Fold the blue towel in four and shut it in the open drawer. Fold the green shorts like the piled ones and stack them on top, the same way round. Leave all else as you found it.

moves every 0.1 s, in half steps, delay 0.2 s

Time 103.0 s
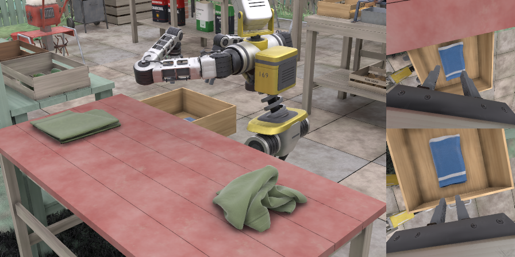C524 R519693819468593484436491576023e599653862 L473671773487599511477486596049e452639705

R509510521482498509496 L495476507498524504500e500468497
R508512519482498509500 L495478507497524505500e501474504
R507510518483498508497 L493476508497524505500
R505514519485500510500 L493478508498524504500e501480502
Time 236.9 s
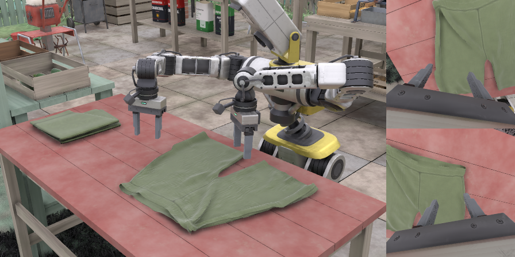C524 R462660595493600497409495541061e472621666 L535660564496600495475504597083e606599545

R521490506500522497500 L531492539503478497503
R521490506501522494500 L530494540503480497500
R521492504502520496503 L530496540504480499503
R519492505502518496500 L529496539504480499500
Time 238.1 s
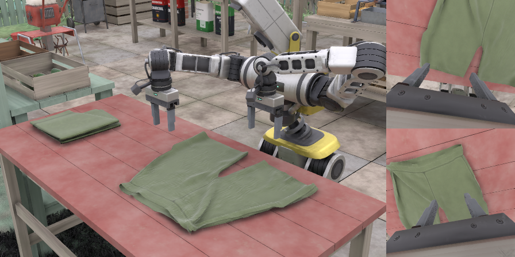C524 R474655598500600500435500576064e472619667 L553657588500600500437500577096e614591550

hold
hold
L500500500
hold
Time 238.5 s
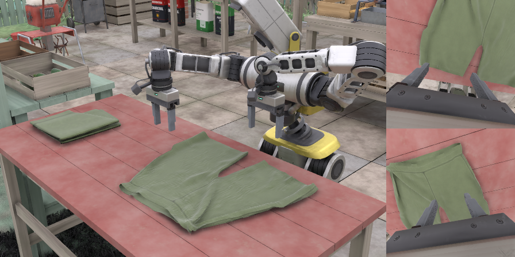C524 R475655598500600500436500577064e472619667 L553657588500600500436500577099e614591550

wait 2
R498500501 L497500500 B500500502
R496500501 L496500501 B499500504
R494500502500502500500 L494500499 B498500505
R494500502 L493500498500502500500 B498500506
R491500505500502500500 L492500499500504500500 B498500508
R489500506500502500500 L489500499 B497500511
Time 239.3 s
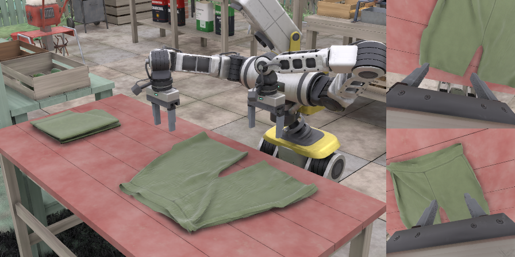C524 R475654597500600500435500576064e473619666 L554657588500600500436500576099e615591551

R488500507500504500500 L486500498500502500500 B496500512
R488500510500504500500 L486500498500504500500 B496500513
R483500514500504500500 L482500499500506500500 B496500515
R480500514500506500500 L479500499500506500500 B495500516
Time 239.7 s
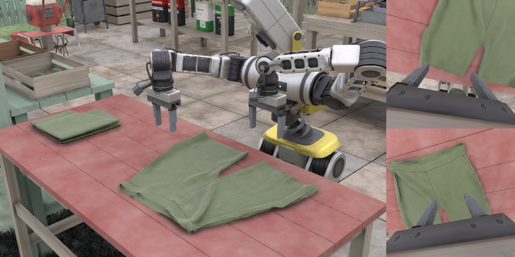C524 R476655596500600500435500576064e473620665 L555657587500600500435500576099e617591553

R480500514500506500500 L479500499500506500500 B495500517
R480500516500506500500 L476500499500506500500 B495500519
R477500519500506500500 L474500500500506500500 B494500520
R475500520500508500500 L473500499500506500500 B494500521
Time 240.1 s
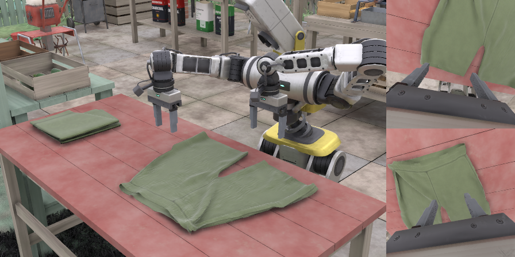C524 R476655594500600500434500575064e473620663 L555657587500600500434500575099e620591556

R474500521500508500500e492496522 L472500500498508501500 B494500521
R471500521500508500500 L469500500500508500500 B493500522
R470500524500508500500 L467500501500508500500 B493500523
R472500525500508500500 L468500502500508500500 B493499523
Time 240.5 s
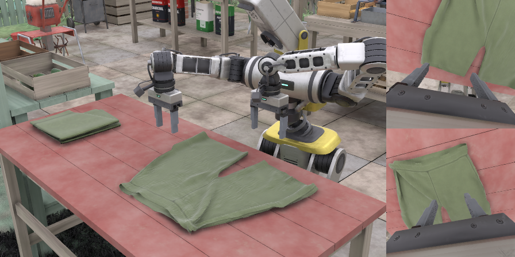C524 R477655594500600500433500575064e473620663 L556657586500600500434500575099e622591561

R469500525500510500500 L467500501500510500500e471498505 B493499523
R469500525500510500500 L466500499500510500500e469498507 B493500524
R469498525500510500500 L469500500498510501500 B493500524
R470500524500508500500 L469500500500510500500 B493500524
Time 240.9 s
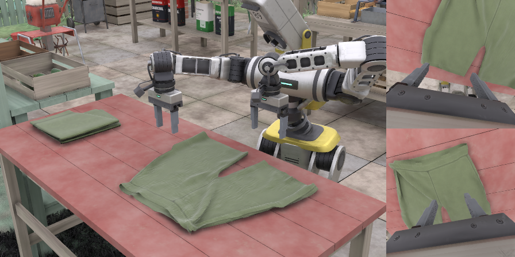C524 R477655593500600500433500574064e472621662 L556657586500600500433500575099e624591567

R467500526500508500500 L464500500500508500500 B493500524
R467500526500510500500 L464500500500508500500 B493500523
R470500527500510500500 L467500501501510502500 B494500523
R469500528501510502500 L467500501500510500500 B494500522
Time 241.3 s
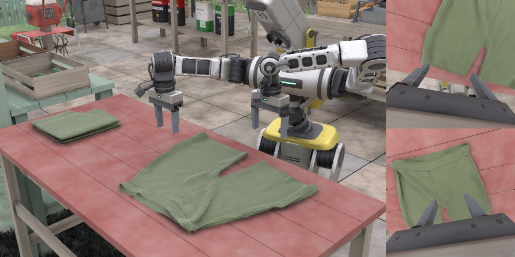C524 R477654593501600500433500574064e472622662 L556657586500600500433500574099e626592572

R469502525501510502500 L467500501498508501500 B494500522
R470500527500508500500 L468500502498508501500 B494500521
R472500525500508500500e491498528 L468500502500510500500 B494500520
R473500524500508500500e491496528 L468500502500510500500e469500507 B494500518
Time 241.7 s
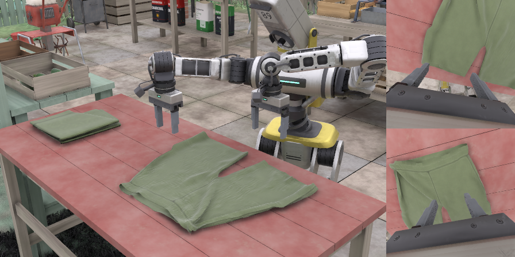C524 R477655593500600500433500574064e472623661 L556657586500600500433500575099e627593577

R473500524500508500500 L471500503500508500500 B494500517
R475500523500508500500 L473500501500506500500 B495500517
R478500520500506500500 L476502502500506500500 B496500516
R479500519500506500500 L477500500500506500500 B496500514
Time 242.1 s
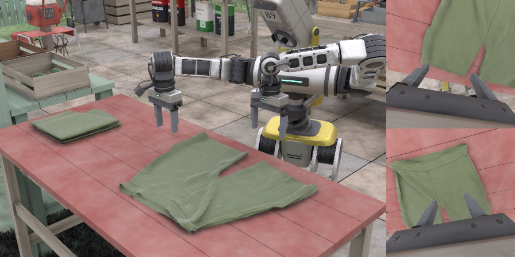C524 R477655594500600500434500575064e472623662 L556657586500600500434500575099e627594582

R479500519500506500500 L478500502500506500500 B496500512
R482500519500506500500 L480500504500506500500 B497499510
R484500515500506500500 L483500504500506500500 B498499509
R486500514 L484500503 B498500507
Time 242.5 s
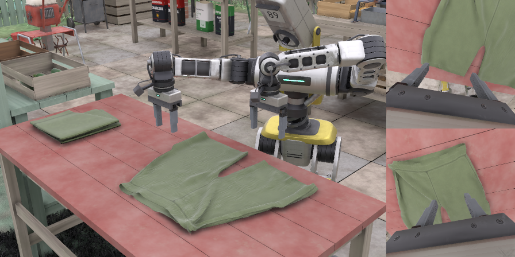C524 R476655595500600500434500575064e471624663 L555657587500600500435500576099e626595585

R490500513500504500500 L490500500500504500500 B498501505
R493500511 L494500502 B499500504
R493500508 L493500503
R494500505502502499500 L491500502498502501500
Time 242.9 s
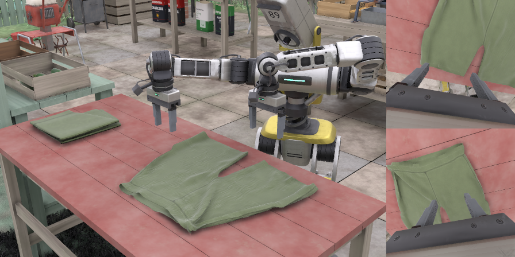C524 R475655597500600500435500576064e471624664 L554657587500600500436500577099e626596586

R497500505 L494500502
R498500504
hold
R498500501
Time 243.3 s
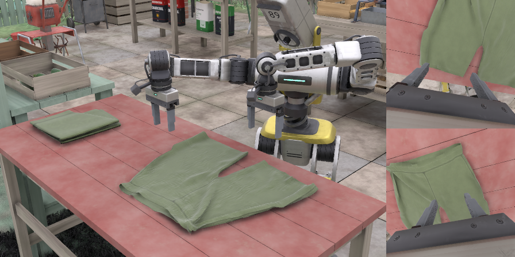C524 R474655598501600500436500577064e470625665 L553657588500600500436500577099e625596586

L500500500
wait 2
R500506484 L498506514
R500514472 L497514528500500500503
R500520464 L495518532
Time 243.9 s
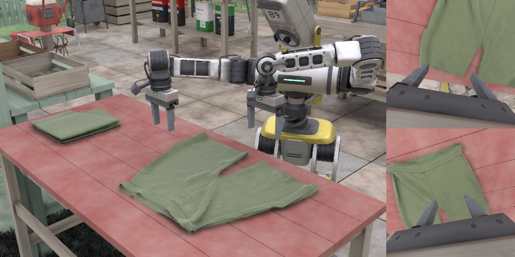C524 R474655597501600500436500577064e471625664 L553658589500600500436500577099e625596587

R498520463 L495520535
R500522462 L495522538500498500500
R501526460 L495524538
R500528459498498501500 L493526539
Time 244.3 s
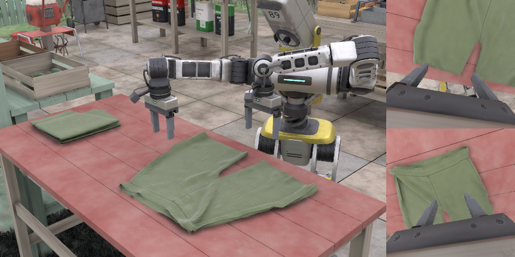C524 R474660588501600501436500577064e473625657 L552662597500600500436500577102e622596587

R500530459 L493528539500500500504e482498509
R500532462 L493530539e482498509
R500534462 L494532541e481502508
R501536463 L493534539e478506508
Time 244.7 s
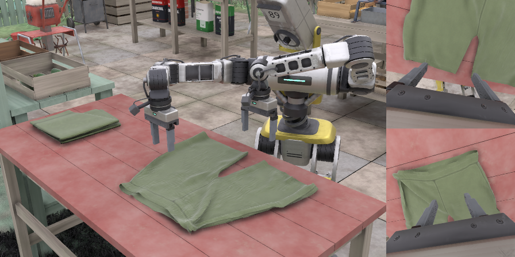C524 R474666580500600500435500576064e476627650 L550668605500600499435501576106e618596589

R501538466 L493536536502498499503e475508507
R499538467 L493536536
R499538467498498501500 L493536536
R500540472 L492538535
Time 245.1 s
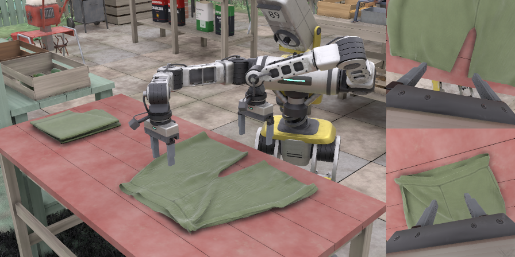C524 R474674572500600500435500576064e480630643 L549676614500600500435500576109e613598591

R501542473 L489538534
R501544473 L491538533
R500542474 L492540532
R499542480 L494540525e474510513
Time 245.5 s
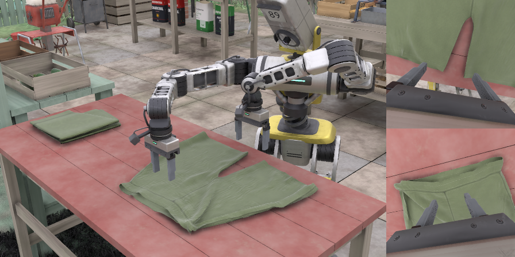C524 R474684565500600500434500575064e484634637 L547685621501600500435501576109e606601593

R500542487 L495540517
R501542494 L498538507
R500540497 L498538501
R499536498 L500536500
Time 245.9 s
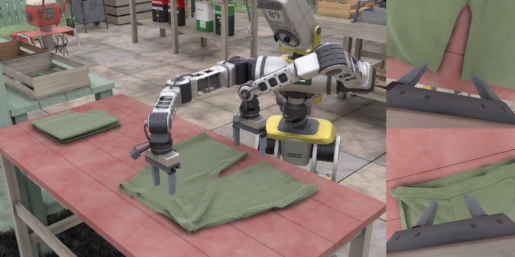C524 R474693562500600500434500575064e487638633 L546694626501600500435500576109e601604595

R500532500 L500532500
R500520500 L500520500e498516494
Re502496499 Le502510493
hold
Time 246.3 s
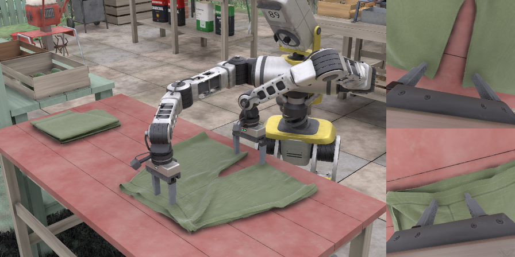C524 R474700562500600500434500575064e487642633 L546700625501600500435500576109e599608595

hold
R500504500 L500502500
R500506500 L500506500e502510493
R500508500 L500508500e503520487
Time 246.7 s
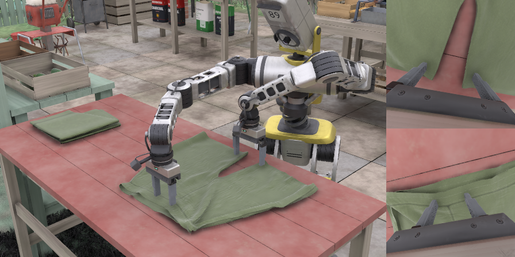C524 R474700562500600500434500575064e487641633 L546700626500600500435500576109e599609594

R500510500 L500508500500500503500e503520487
R501510502 L500508500
R501508502 L500506503500500500500
R498504501 L498504501
